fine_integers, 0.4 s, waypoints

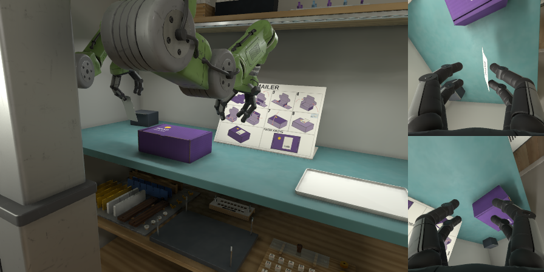R 482 -131 176, 10 34 -93, -77 62 14, 60, tips 18 -38 147, 18 38 147, -18 38 146, -18 -38 147. L 503 340 208, 31 -1 -95, -88 36 -29, 49, tips 19 33 146, 18 -33 147, -18 -33 147, -18 33 146. Base. Camera -310 -454 320, 85 46 -25, 48 -88 3
48175,-13121,17563,-12070,26062,3953,5992,1817,-3821,14686,1842,3771,14685,-1842,3754,14625,-1842,-3830,14682,50298,33987,20770,-16180,23752,-2689,4926,1859,3276,14641,1842,-3250,14658,-1842,-3296,14665,-1842,3280,14637,0,0,0

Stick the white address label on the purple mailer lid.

50012,-11273,17214,-13646,25212,3839,6033,1802,-3838,14691,1842,3762,14692,-1842,3765,14618,-1842,-3802,14679,52153,28691,21931,-16081,22930,-3464,2492,1859,1989,14643,1842,-1939,14660,-1842,-1986,14668,-1842,3276,14630,0,0,-2
